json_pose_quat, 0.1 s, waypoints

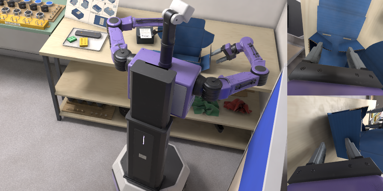R 559 -164 819, -17 74 -65, -15 63 76, 58. L 480 145 825, -1 0 -100, 97 24 -1, 72. Base. Camera -1126 -387 2081, 65 27 -71, 42 -90 4
{"right": {"position": [0.559, -0.164, 0.819], "rotation": [0.046, 0.104, -0.902, -0.417], "gripper": 0.058}, "left": {"position": [0.480, 0.145, 0.825], "rotation": [0.003, -0.616, -0.788, 0.003], "gripper": 0.072}, "base": [0.000, 0.000, 0.000]}

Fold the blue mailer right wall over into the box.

{"right": {"position": [0.552, -0.126, 0.821], "rotation": [0.047, 0.106, -0.906, -0.406]}, "left": {"position": [0.482, 0.146, 0.816], "rotation": [0.006, -0.614, -0.789, 0.005], "gripper": 0.071}, "base": [0.000, 0.000, -0.001]}
